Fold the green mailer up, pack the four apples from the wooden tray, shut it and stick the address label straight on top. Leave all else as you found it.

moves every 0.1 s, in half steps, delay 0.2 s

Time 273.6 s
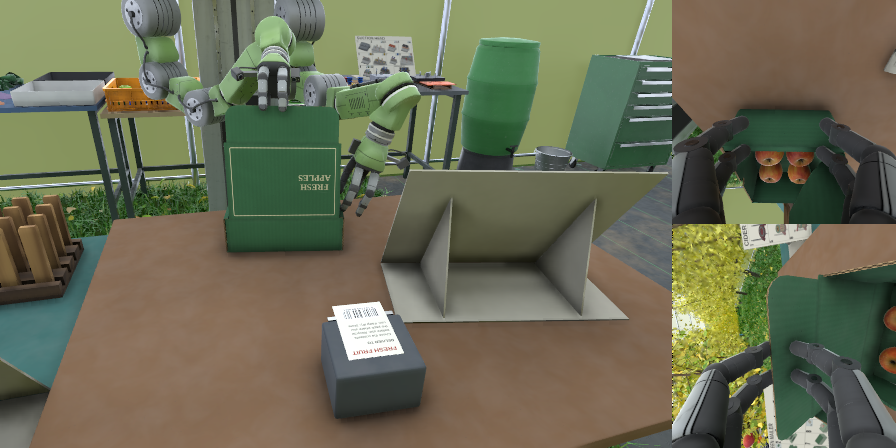C526 R472544464507543410497590543016t518481647i518513646m482516646r482484647e414563552 L513596479465594497507500400078t519547646i518453647m482452647r482547647e496549546

R499540494480500499500t500520492i500484492m500477490r500525489 Lm500502500r500503500
R500548484480500499500t500522491i500484493m500479490r500525488
R501552474478500497500i500487495m500484492r500521490
R502554468476500497500t500511496m500485493 Lm500501501
R500558466476500499500t500509496
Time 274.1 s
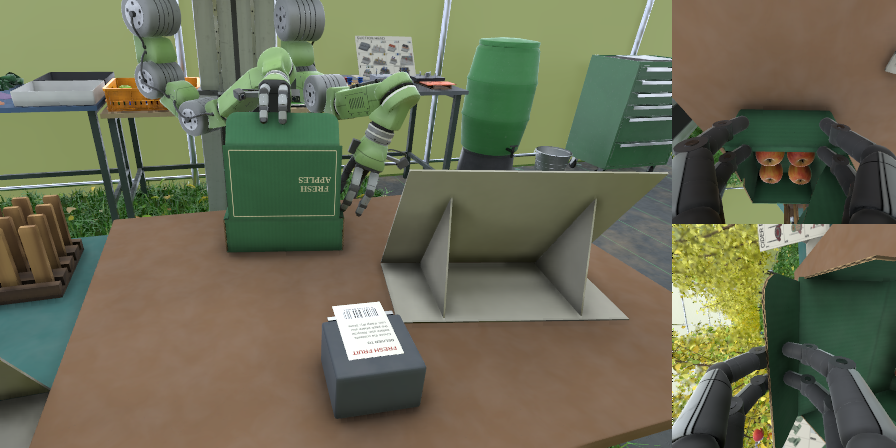C526 R472551462508525403499597525000t518491644i518505643m482506643r482491644e408571557 L512596479465594497508500400078t519547646i518453647m482453646r482548646e496549547

R501556464478500499500 Lm500501501
R501554462480500499500i500488494m500486492
R501554460482498500500
R501552458484498500500 Lr500502500
R503550460488500498500t500507497m500484491r500516493 Lm500501501r500502501
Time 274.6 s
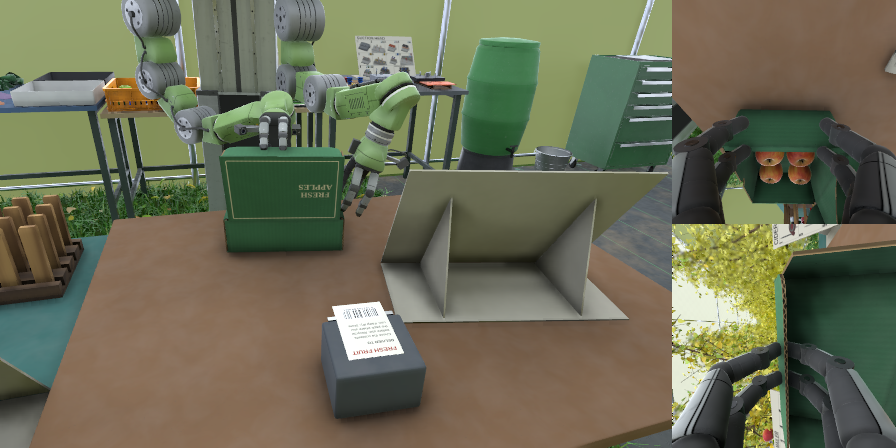C526 R473563453508505400500600505000t518492643i518506644m482506643r482492643e405576556 L512596479465594497508500400078t519547646i518453647m482453646r482548646e496549547

R503546464492500499500
R502542470496500501500
R501538478498500502500 Lm500501501
R500530488
R498518500
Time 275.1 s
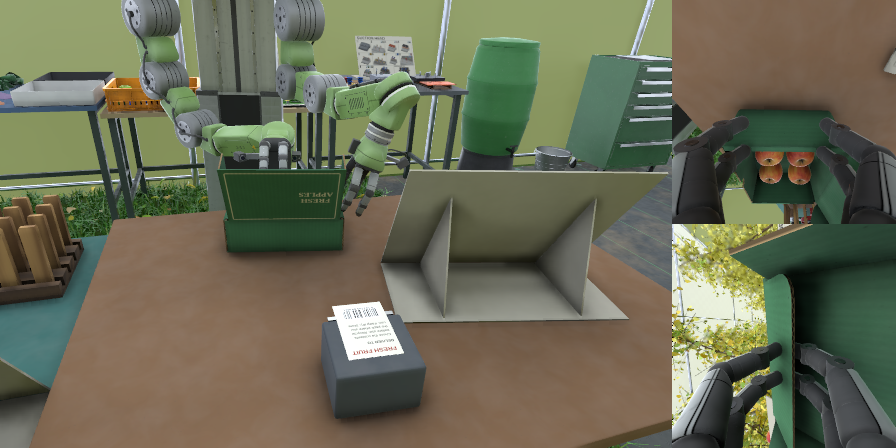C526 R474570445508495400501600496000t518492643i518507644m482506644r482491644e407577553 L512596479465594497508499400078t519547646i518453647m482452646r482547647e496549547

R496492528512500502500i500486492m500483489
R493466558520500503500
R492452580522500503500 Lr500503500
R491450586522500503500
R492458578522500503500 Lr500503500
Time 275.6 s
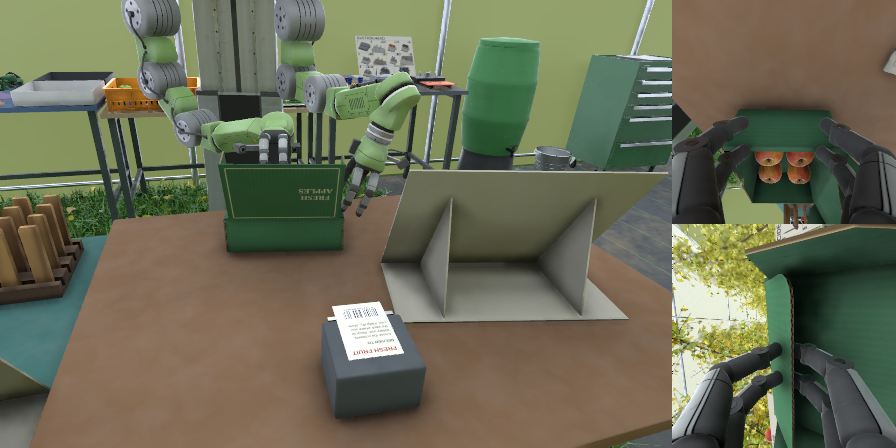C526 R473564454508504400500600504000t518492643i518506644m482506644r482492644e404577557 L513596479465594497508499400078t519547646i518453647m482452647r482547647e496549547

R494466562522500503500
R497482536
R498492512
hold
hold
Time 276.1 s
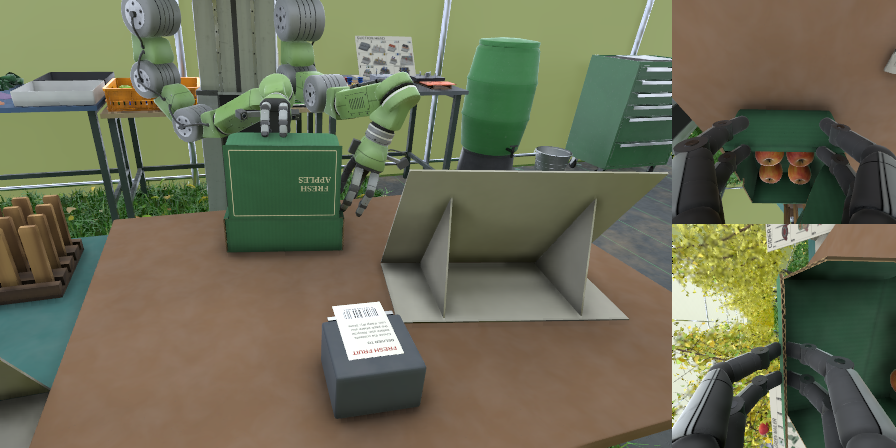C526 R472557467508517402499599517000t518492643i518506644m482506643r482492644e403575561 L512596479465594497508500400078t519547646i518453647m482452647r482547647e496549546

R500502500502500500500 Lr500503500
Rt500506498m500483490
R498500502t500503499i500493497m500491495r500508497
R497498506502500500500t500501500i500499500m500499500r500501500 L496512503500498498500
R495496507508500501500t500499500i500501500m500501500r500499500 Lm500502501
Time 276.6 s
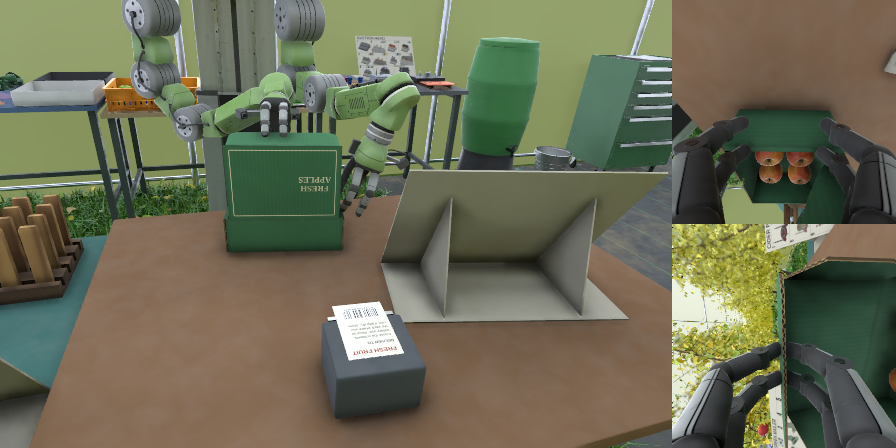C526 R472557468508518402499598518000t518491644i518506644m482506643r482492644e403575561 L512596479465594497507500400078t519547646i518453647m482452647r482547646e496549546

R495492505514500502500t500498500i500501500m500501500r500499500
R496490503520500501500t500498499i500502499m500502499r500498499 Lr500503501
R498490498526500501500t500497500i500502500m500502500r500498500
R499490492530500502500t500490501i500512501m500512501r500489501
R500494484532500502500t500483502i500519502m500519502r500483502
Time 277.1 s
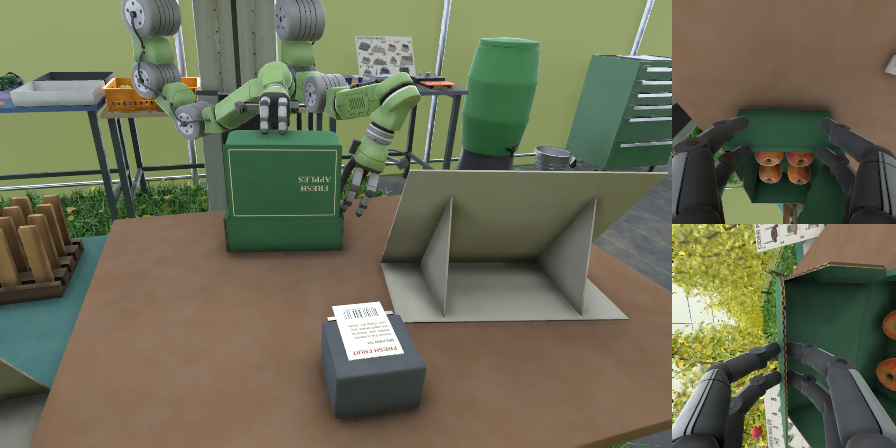C526 R471556468508534406497594534005t518488644i518509644m482509644r482488644e406572560 L513596479465594497508500400078t519547646i518453647m482453647r482548647e496549547

R501500476534500502500t500479502i500524502m500524502r500479502
R502502470534500504500t500478502i500524502m500524502r500479502 Lr500502500
R500504466532500504500t500479501i500522501m500522501r500479501
R501508464530500502500t500480500i500521500m500521500r500480500
R500514468526500501500t500487500i500515500m500515500r500485500
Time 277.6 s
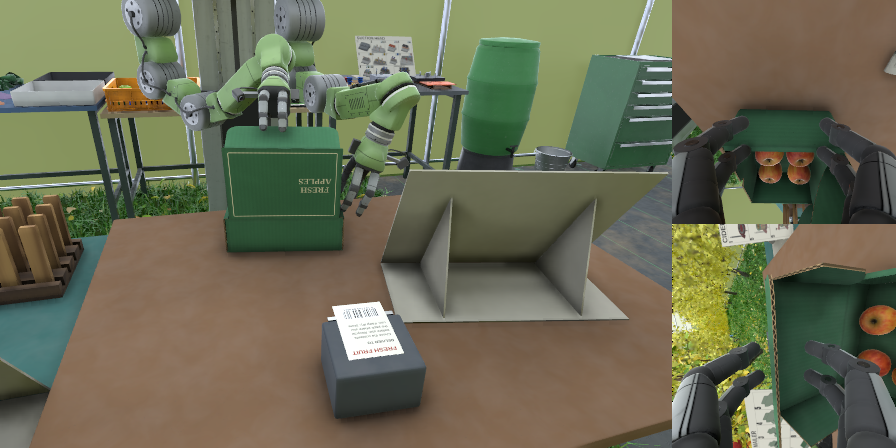C526 R472557461506559420495581559068t518457647i518541647m482541647r482459647e414562550 L513596479465594497508500400078t519547646i518453647m482452647r482548647e496549547

R499524476522500501500
R499530492518500500500
R497526506516500500500
R497518524514500502500
R495512542512500502500
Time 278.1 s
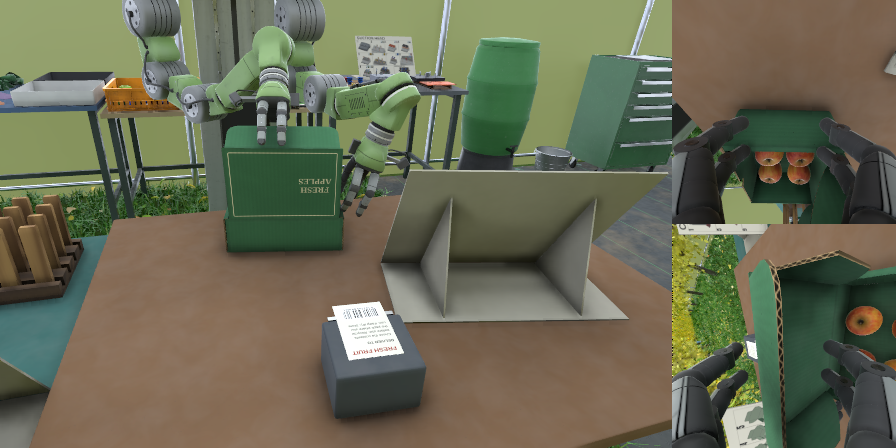C526 R472564459506572431494569572089t518447647i518552647m482552647r482448647e417557543 L513596479465594497508500400078t519547646i518453647m482452647r482548646e496549547

R493508552510500501500
R495510556510500501500t500501500 Lr500502501
R495514554510500501500r500502500
R495514554510500501500
R493514552510500501500t500502500
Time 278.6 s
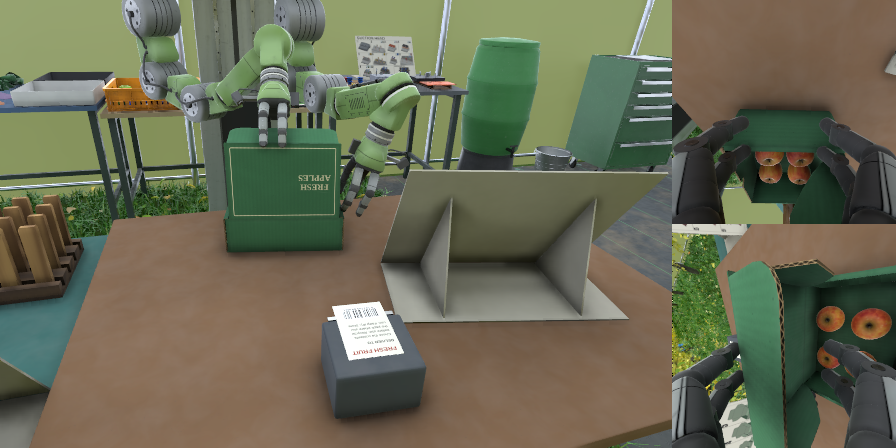C526 R471566472505578437494563578091t518446646i518552647m482552647r482446647e414558548 L513596479465594497508500400078t519547646i518453647m482452647r482548647e496549547

R493518552508500501500t500503500
R493522552510500501500
R493522552512500500500
R494520550518500500500
R494518544524500503500
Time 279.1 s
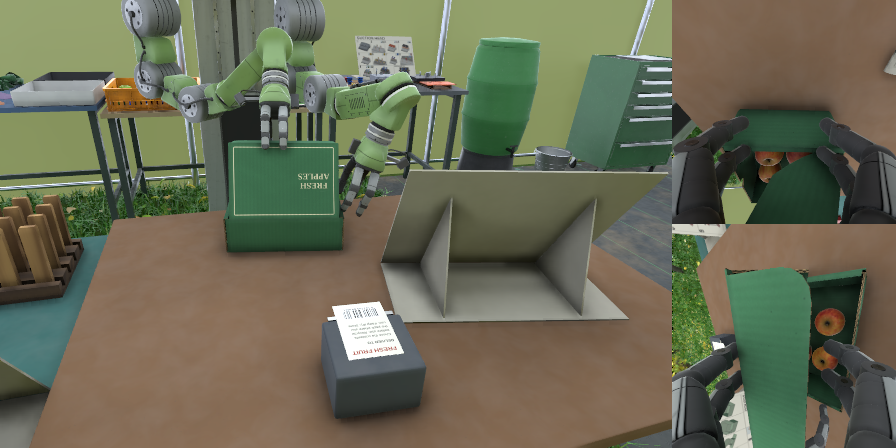C526 R470572486505583444493556583090t518447646i518552647m482552647r482446647e411560554 L513596479465594497508500400078t519547646i518453647m482452647r482548647e496549547

R497514538532500504500e510480487 Lr500501500
R496508532540500503500t500503501
R497506522544500504500r500502500
R498506512548500504500e506422467
R497504508538500503500
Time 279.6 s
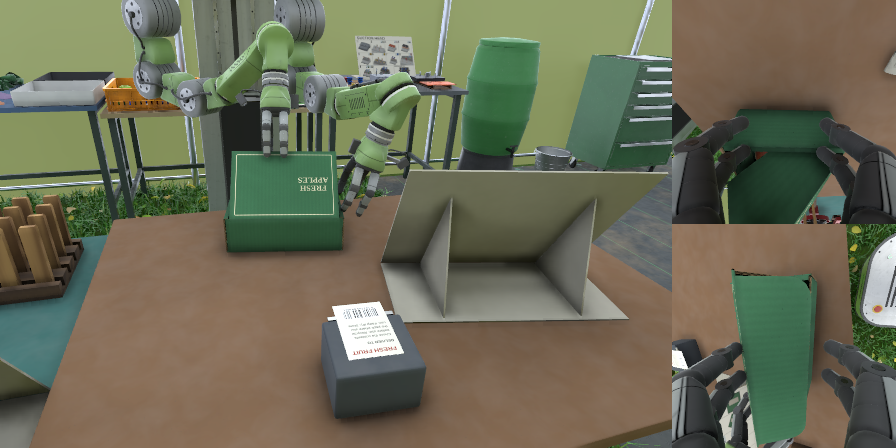C526 R469575495503595469492531595089t518447647i518553647m482553647r482446647e412552552 L513596479465594497508500400078t519547646i518453647m482452647r482548647e496549547

R498502504520500501500
Rt500501500
Rr500499500
hold
R500508486t500499500i500495500m500495500r500506500
R503524462498500500500i500490500m500489500r500511500e508506481
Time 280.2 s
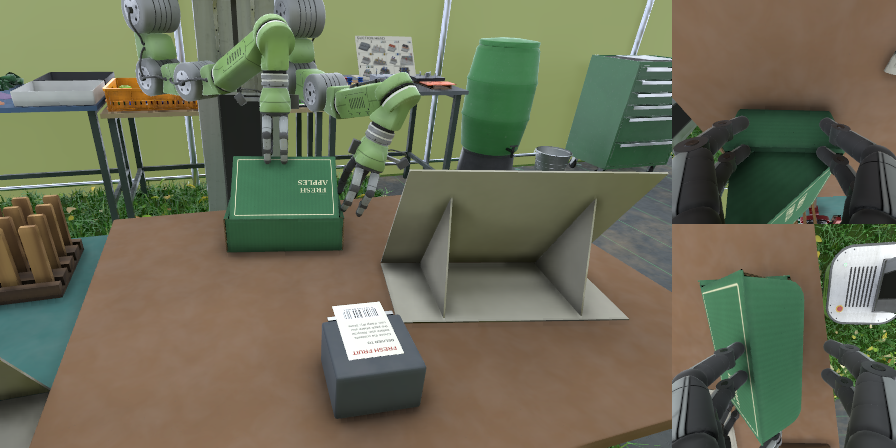C526 R469575496501599486491514599088t518449647i518553647m482553647r482447647e412544548 L513596479465594497508500400078t519547646i518453647m482452647r482548646e496548547

R504530456494500499500i500489500m500488500r500512500
R502524470490500499500i500489500m500488500r500497500
R500516486488500498500t500504500i500497500m500497500r500504500
R499514492486500498500t500507500i500495500m500495500r500507500
R497514490484500498500t500509499i500494499m500494499r500513499
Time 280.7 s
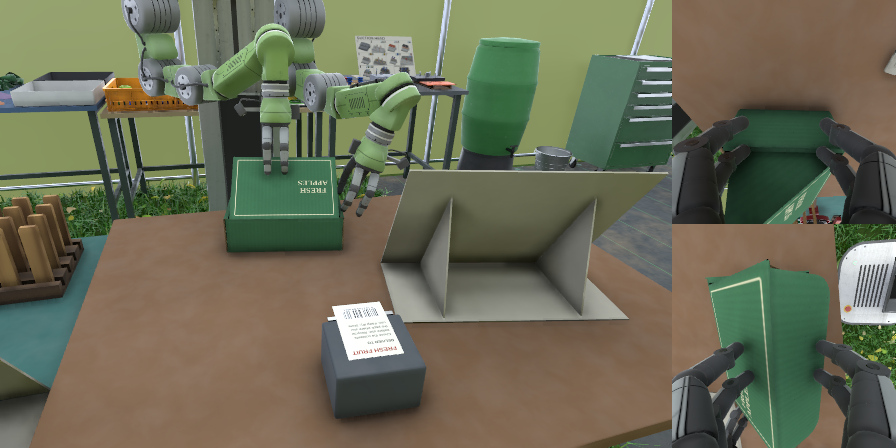C526 R470581489501598481492519598076t518448647i518541647m482540647r482453647e413548546 L513596479465594497508500400078t519547646i518453647m482452647r482548646e496548547

R498514488484500498500t500508499i500492499m500492499r500512499
R499514490486500498500i500493499 Lm500502501
R499512492488500500500r500506500
R499512496488500500500
R498512498488500498500i500497500
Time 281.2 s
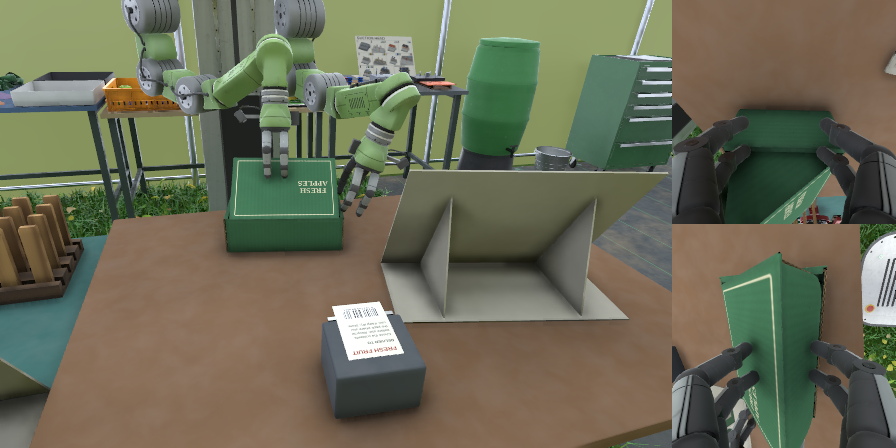C526 R470583486503595469492531595062t518459646i518536646m482536646r482464645e412554548 L513596479465594497508500400078t519547646i518453647m482452647r482548646e496548547

R498516502488500498500
R497518506490500501500
R497522510490500501500
R497522512486500498500
R497518510488500498500 Lr500500501
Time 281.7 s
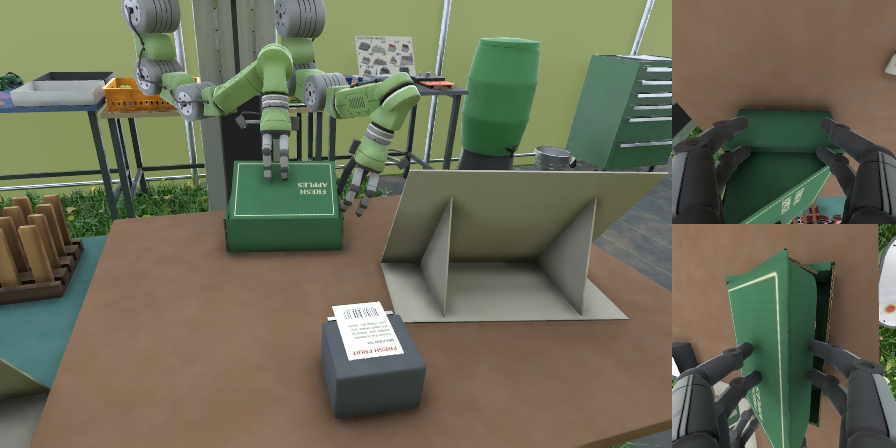C526 R470586486504591459492541591060t518459646i518535646m482535646r482466645e409559553 L513596479465594497508500400078t519547646i518453647m482452647r482548646e496548547

Rm500498500
hold
hold
R496506514504500501500i500499500
R497510526510500501500t500501500i500501500m500501500r500501500
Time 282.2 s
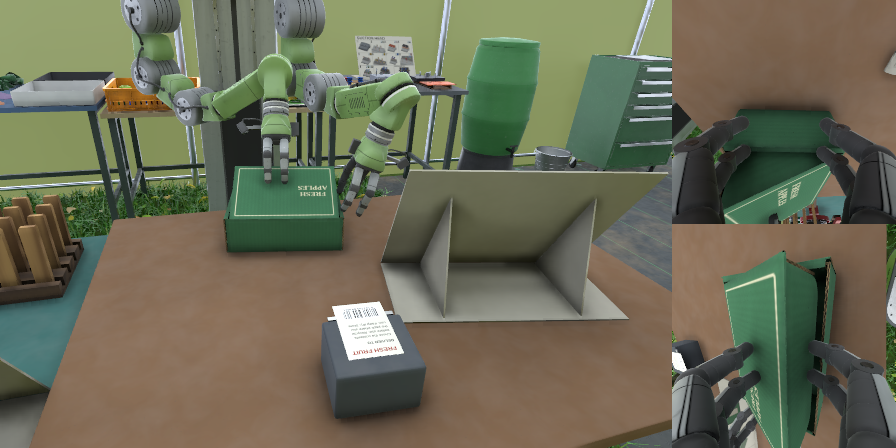C526 R470588488504588453492547588060t518459646i518535646m482534646r482464646e407562555 L513596479465594497508500400078t519547646i518453647m482452647r482548647e496548547

R496512532522500503500t500502500i500503500m500503500r500500501
R496512530532500504500t500503500i500504500m500504500r500500501
R497510526534500504500
R497514522532500502500m500502501
R498516518524500501500 Lr500501500
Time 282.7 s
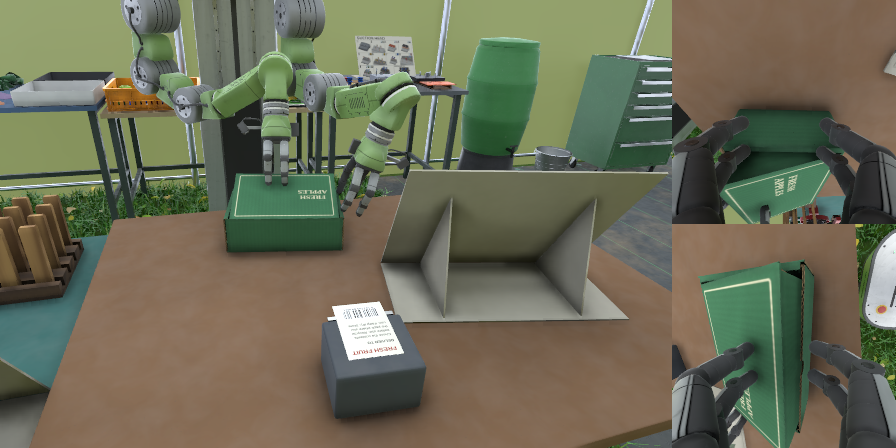C526 R469591495502596471492529595061t518461646i518538646m482537646r482459647e408558554 L513596479465594497508500400078t519547646i518453647m482452647r482548647e496548547

R496518514514500502500r500504499
R497516508r500505499
R498514504r500505499
R498508502502500500500r500504500 Lm500503501
Rr500504500
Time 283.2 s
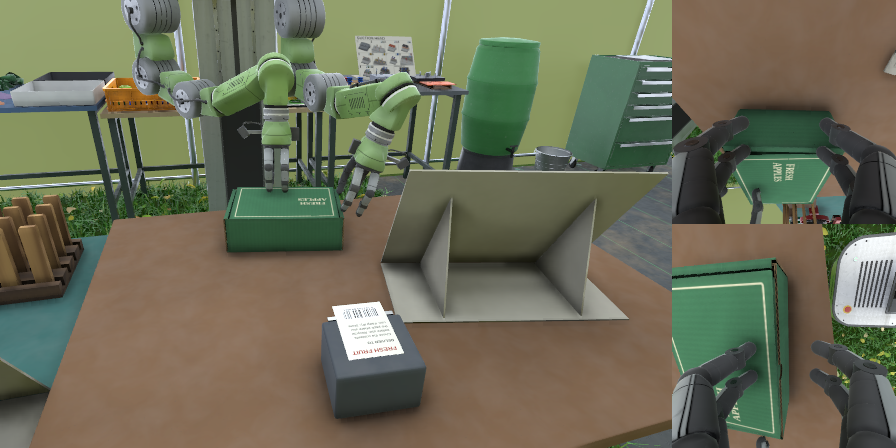C526 R469595498501598482492518598061t518462646i518538646m482538647r482461646e409557552 L513596479465594497508500400078t519547646i518453647m482452647r482548647e496548547

hold
R500502500
hold
R500500502 L496510503
R498488502 L496496503r500500499
R498474500 L498478504r500500499
R494444499r500499500 L506446503m500502500r500499500
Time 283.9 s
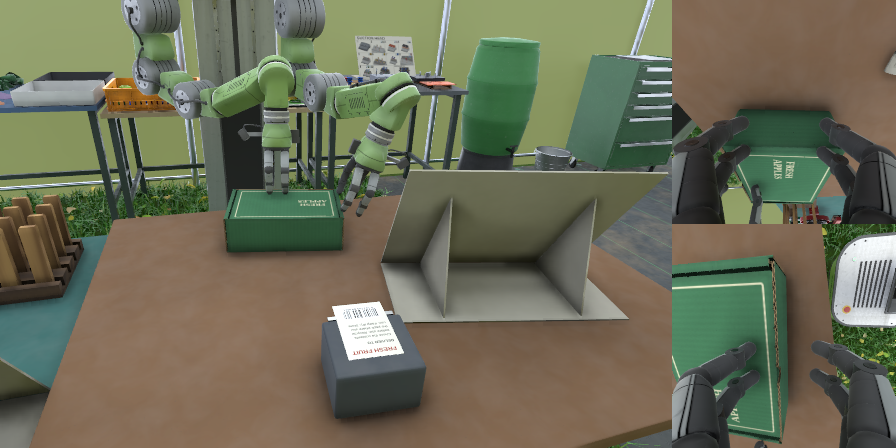C526 R469595498501599483492517598061t518462646i518538646m482538647r482464646e409556552 L513596479465594497508500400078t519547646i518453647m482453647r482548647e496548547

R490426503r500498500 L514424504m500499499
R492444503 L511442505m500498499
Rr500498500
hold
hold
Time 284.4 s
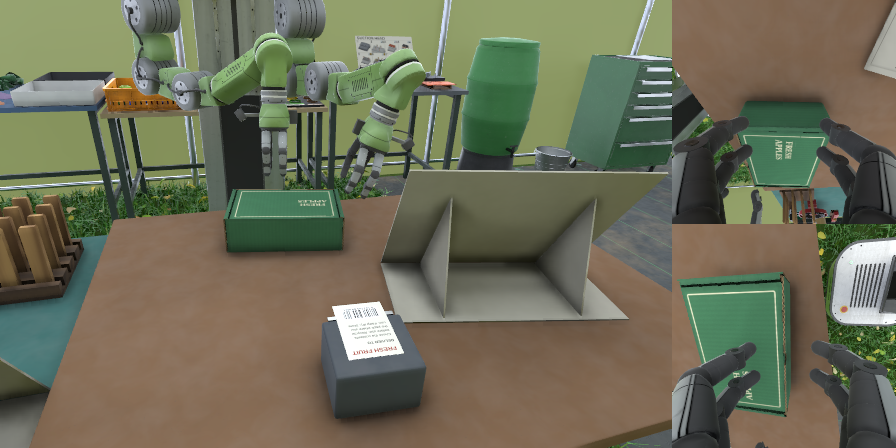C526 R468584498501599483492517598061t518462646i518538646m482538647r482463646e409550551 L515584480466594497509500400078t519547646i518453647m482454647r482547646e497540547

hold
hold
R497498506
hold
L498498502
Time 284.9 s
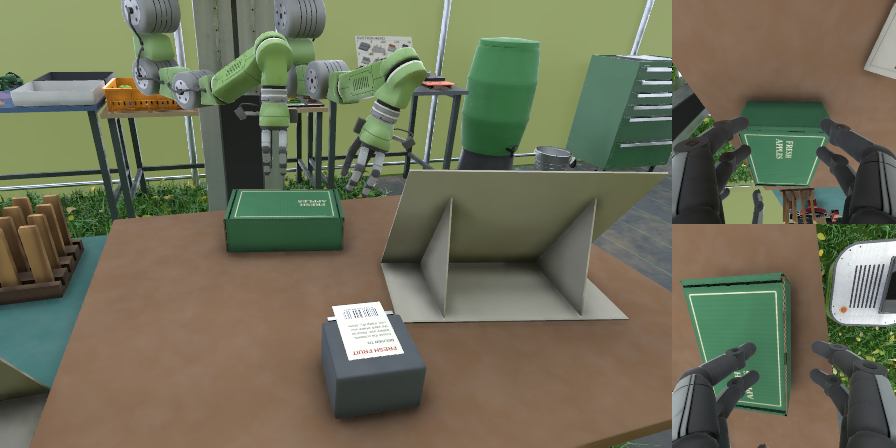C526 R468584498501599483492517598061t518462646i518538646m482538647r482462646e409550551 L515584479466594497508500400078t519547646i518453647m482453646r482547646e497540547

R498500502
hold
hold
B504501500
B514503500
B525506500
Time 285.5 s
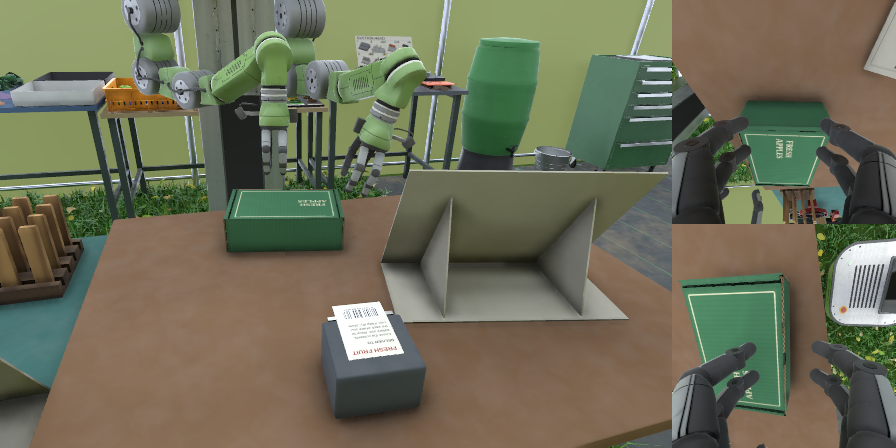C526 R468583498501599483492517598061t518462646i518538646m482538647r482462646e409550551 L515584479466594497508500400078t519547646i518453647m482453646r482547646e497540546

B531507500
B528506501
B516504501
hold
hold
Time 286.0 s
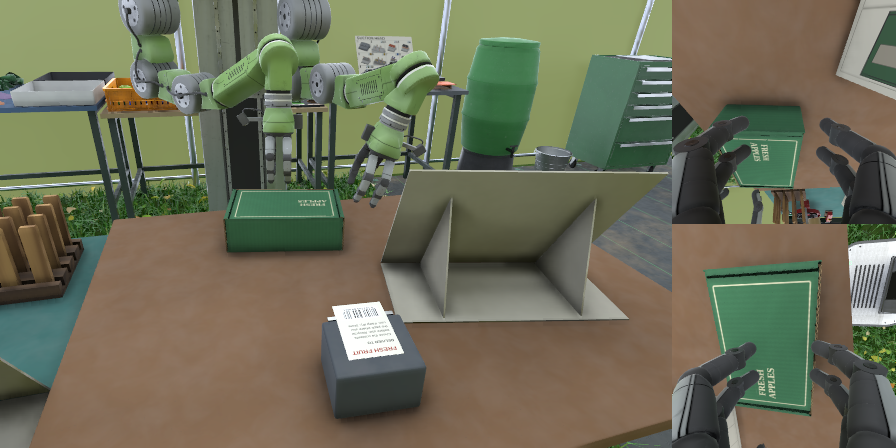C526 R472585483501599484491516598061t518462646i518538646m482538647r482462646e413550539 L519586465465594498508501400078t519547646i518453647m482453646r482547646e501540534

hold
hold
hold
hold
hold
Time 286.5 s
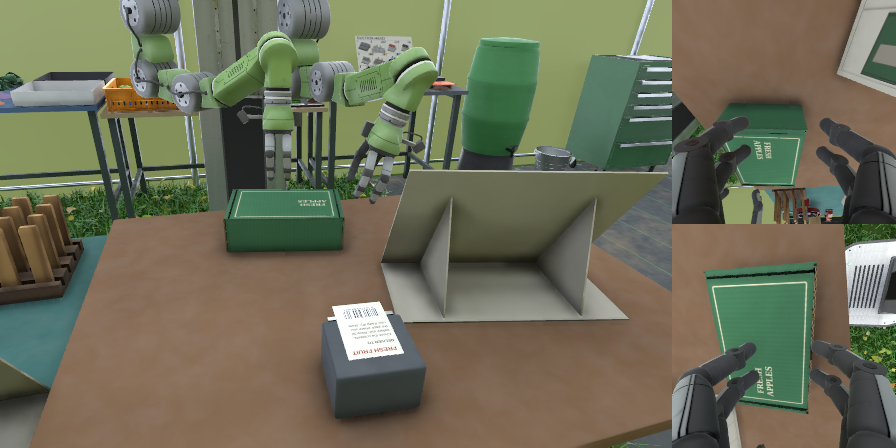C526 R472584486501599483491517598061t518462646i518538646m482538647r482462646e413550539 L519584467466594497509500400078t519547646i518453647m482453646r482547646e501540534

hold
hold
hold
R454492466499516496500t500504500i500496500m500495499r500504500 L487498474502476514500t500496500i500505500m500505500r500495500
R408486430497532492500t500505500i500495500r500505500 L477500447504452529500t500490500i500510500m500510500r500490500
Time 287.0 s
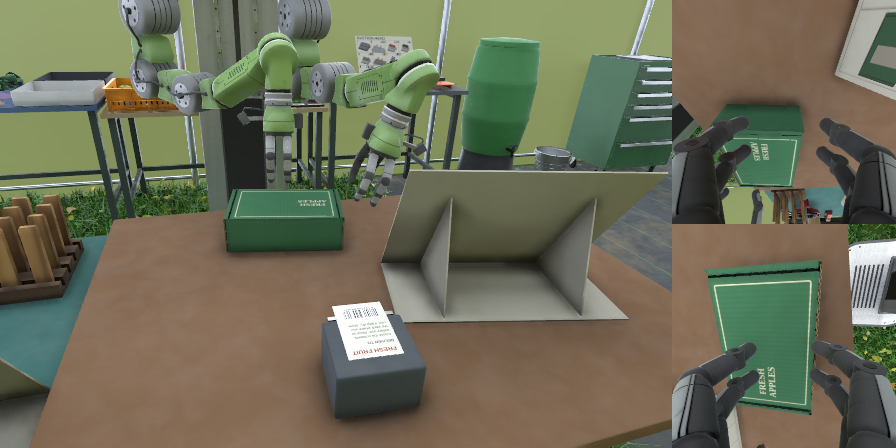C526 R471584486501599483492517598060t518462646i518538646m482538647r482462646e413550539 L518584467465594496510500401078t519547646i518453647m482453646r482547646e501540534

R384482415497540490500m500495499 L472498436505440537500t500488500i500512500m500512500r500488500
R384480417497540492500t500504500i500495500m500495500r500505500 L470498438505436539500t500488500i500512500m500512500r500488500
R385478421495540491500t500504500i500495500r500505500 L471496442505434541500t500489500i500512500m500512500r500488500
R385478421495542491500t500504500i500495500m500496500 L471496442505430543500t500489500i500512500m500512500r500488500
R385480419495542493500t500504500i500495500m500496500r500505500 L471498442505428543500t500488500i500512500m500512500r500488500
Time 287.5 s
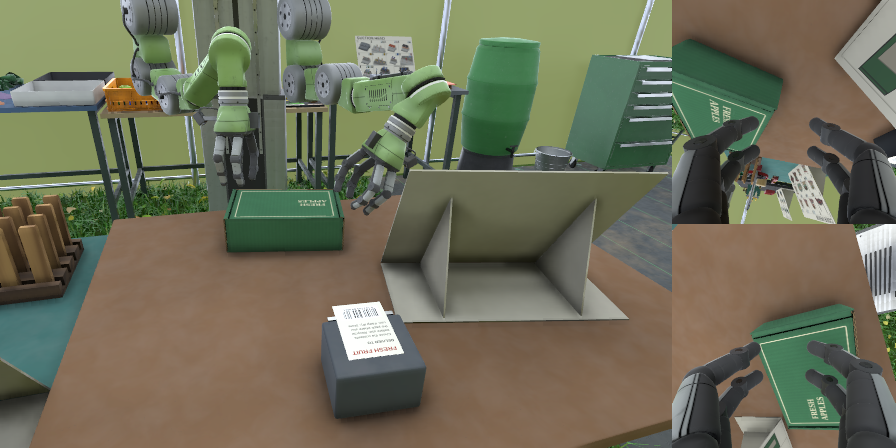C526 R445579466504598480525518595048t518468646i518532646m482531646r482468646e402550535 L511584452444580479554515417049t519532646i518467647m482467647r482533647e505540530

R386480417495540493500t500504500i500495500m500496500r500505500 L469498440505428543500t500499500i500503500m500502500r500498500
R385482419495540491500t500504500i500495500m500496500 L467500439505428543500t500493498i500511497m500510497r500490497
R383480425495540491500t500504500i500495500m500496500r500504500 L465498439505428543500t500497500i500504500m500504500r500496500
R381480440495540491500t500504500i500495500m500496500r500504500e466496465 L467498439505430543500t500495500i500506499m500506499r500494499e480520518
R380480459495540491500t500504500i500495500m500496500r500504500 L467498439503432541500t500491497i500512496m500512496r500488496e462522527
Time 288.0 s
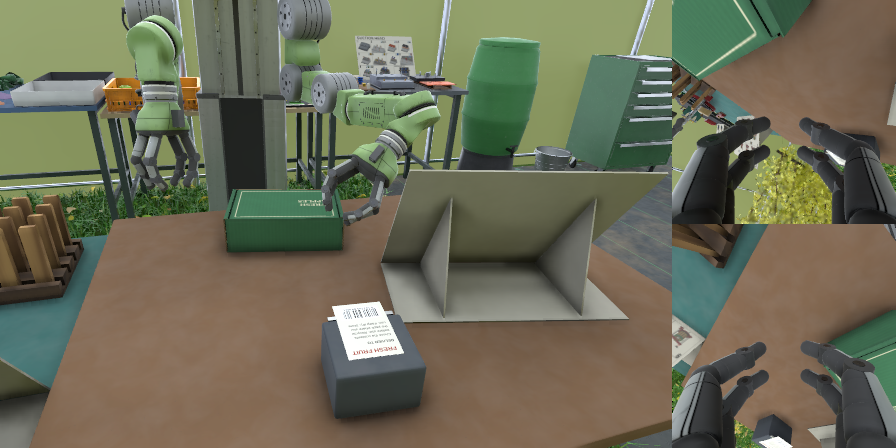C526 R416575445504597476558517579035t518474646i518525646m482526646r482474646e393548526 L504583435442560445581546464024t519521645i518481645m482480645r482520645e500547535

R376484488495540491500t500504500i500495500m500496500r500504500 L471500442503432539500t500501501i500499501m500499501r500501501e462524525
R371486516495540493500t500504500i500495500m500496500r500504500 L475502442503434539500t500496499i500506499m500506499r500494499
R368486536495540493500t500504500i500495500m500496500r500504500 L489506444503436539500t500504502i500494503m500494503r500505503
R369488546497542492500t500504500i500495500m500496500r500504500e459514535 L503516446503436539500e485506504
R369488550497542492500t500504500i500495500m500496500r500504500e461512533 L517526448505436539500e483500492
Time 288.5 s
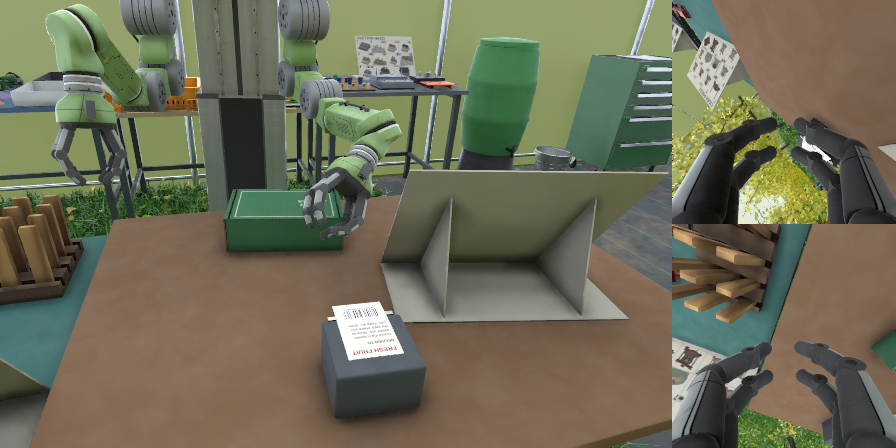C526 R380570444502596471586514549020t518481646i518517646m482520646r482481646e382548528 L498584416466545417563576515016t519517646i518485646m482484646r482516646e492552540

R369490548497540492500t500504500i500495500m500496500r500504500e462512527 L525530447505434539500
R371488548497540492500t500504500i500495500m500496500r500504500e463506522 L529530449505432539500r500501500e487490472
R373490546497538492500t500504500i500495500m500496500r500504500e465500518 L530528451505432539500i500499500r500501500e487492462
R381490545499536494500t500504500i500495500m500496500r500504500e466498512 L528524453504438535500e490486452
R390490542499534494500t500504500i500495500m500496500r500504500e466502502 L524522455504444533500e491486444
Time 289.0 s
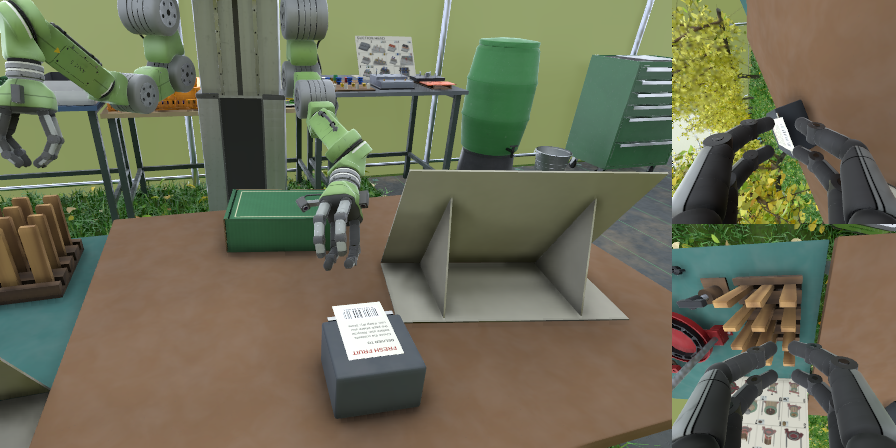C526 R349568455500595467598507519008t518487646i518511647m482515646r482486646e372550536 L505591403498544410521588543022t519519646i518481647m482481647r482519647e489550534

R390488542499534494500t500504500i500495500m500496500r500504500e462500499 L519516464503456525500
R381488545497536494500t500504500i500496500m500496500r500504500 L512506483500474512500
R396488539497532494500t500504500m500496500r500504500
R442494525498518498500t500504500m500496500r500504500 L501498504
Rt500504500m500496500r500505500 L502496502500500500500
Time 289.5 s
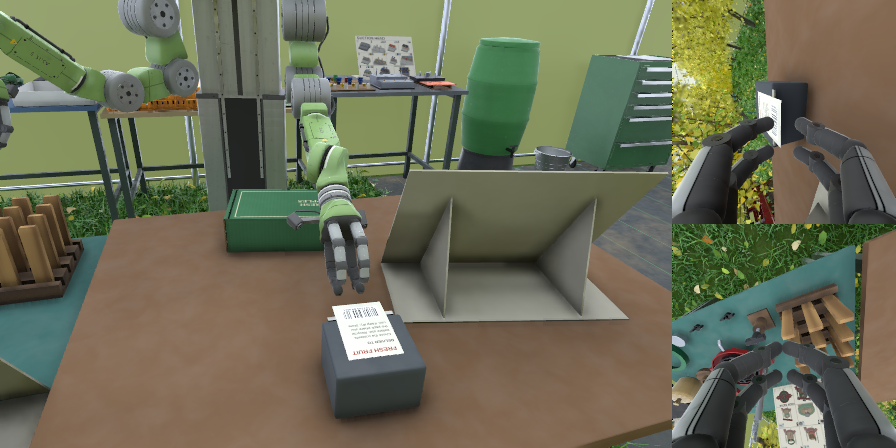C526 R320565465496594466599500488000t518492646i518506647m482509646r482491646e362549537 L510595396517547413491588546022t519519646i518481647m482481647r482519647e487548525

Rm500496500
Rt500504498i500492497m500495498r500505498
Rt500505498m500495498r500506498
R502498502m500495498r500506497
R504498502m500495498
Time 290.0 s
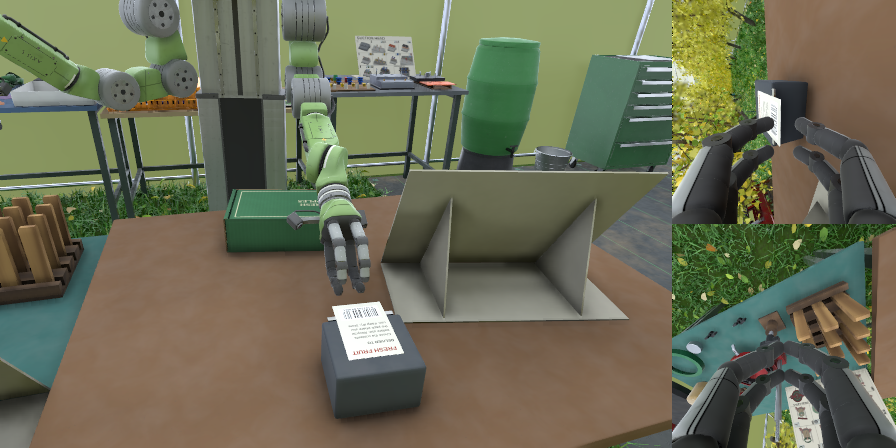C526 R318565466495594466599500486000t518494647i518506647m482507647r482494647e362549537 L510595396517547413491588546022t519519646i518481647m482481647r482519647e487548525

R506498501 L503498504
Rt500504498i500493497r500505498 L504498502
hold
Ri500494497r500504498
R500498502m500496498
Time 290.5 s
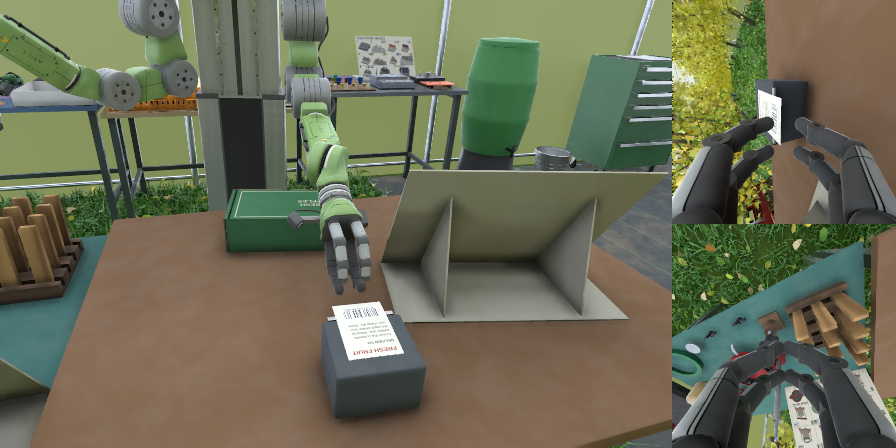C526 R319565466495594466599500486000t518494647i518506647m482507647r482494647e362549537 L510595396517547413491588546022t519519646i518481647m482481647r482519647e488548525

Rt500503498 L503502488
L508506469
L509510461
L508510467
L505508474
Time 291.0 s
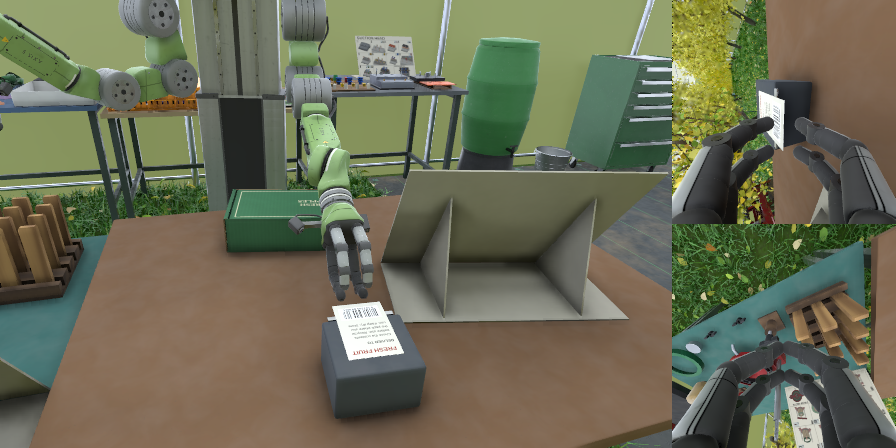C526 R318565466495594466599500486000t518493646i518506647m482507646r482494646e362549537 L511596391517547413491588546022t519519646i518481647m482481647r482519647e489547519

Ri500495497 L505504476
L504502484
Rt500503498i500495498
Ri500495498r500504498
hold
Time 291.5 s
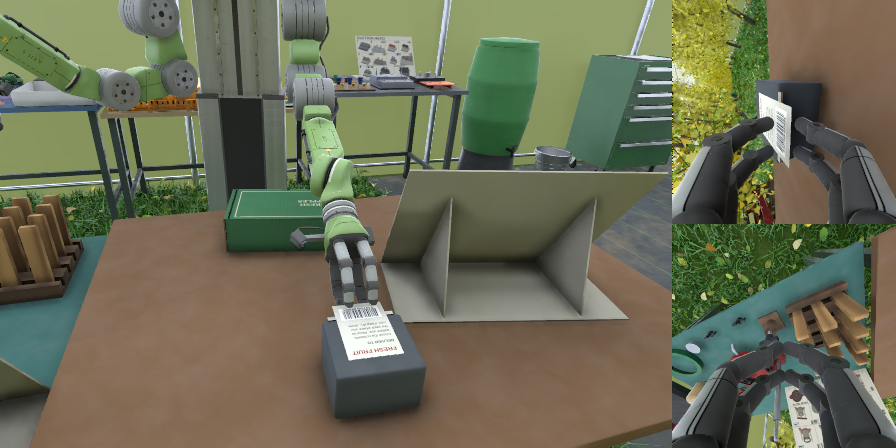C526 R318565466495594466599500486000t518493646i518506646m482507646r482494646e362549537 L512598385517547413491588546022t519519646i518481647m482481647r482519647e490546513

Lt500499500i500501500m500501500r500499500
Lt500496500i500505500m500505500r500495500
hold
Rt500502499i500496498 Lt500496500i500505500m500505500r500495500
Rm500497498 Lt500496500i500505500m500505500r500495500
Lt500496500i500505500m500505500r500495500
Lt500496500i500505500m500505500r500495500
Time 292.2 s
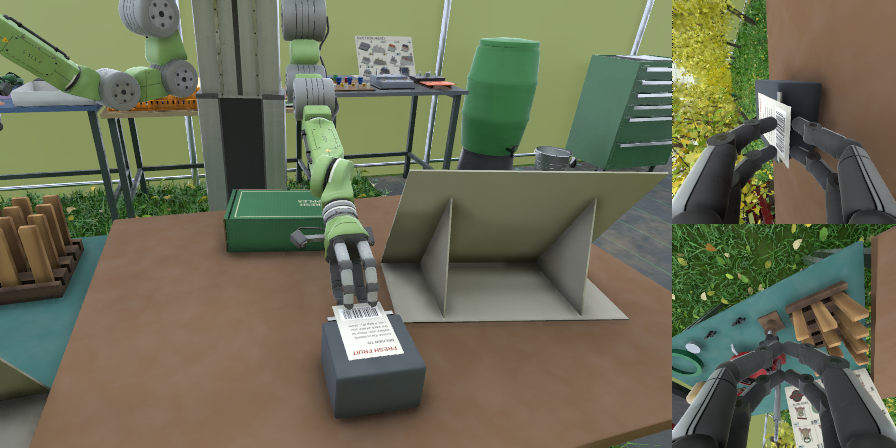C526 R319565466495594466599500486000t518493646i518506646m482507646r482494646e362549537 L512598385517547413491588546013t519515646i518486647m482486647r482514647e490546513

Rr500503498 Lt500496500i500506500m500505500r500495500
Lt500496500i500506500m500505500r500495500
Lt500496500i500505500m500505500r500495500
Lt500495500i500501499m500501499
Lt500499500i500504499m500503499r500497499
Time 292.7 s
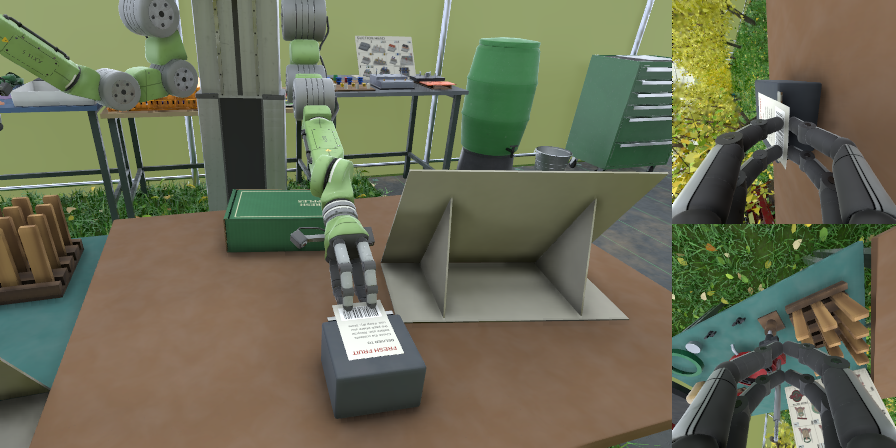C526 R319565466495594466599500486000t518493646i518506646m482507646r482494646e362549537 L512598385517547413491588546001t519509647i518492647m482492647r482508647e490546513

Lt500496498i500509496m500508496r500492496
Lt500494496i500515493m500514494r500488494
Lt500492495i500516492m500515493r500486493
hold
Li500515493
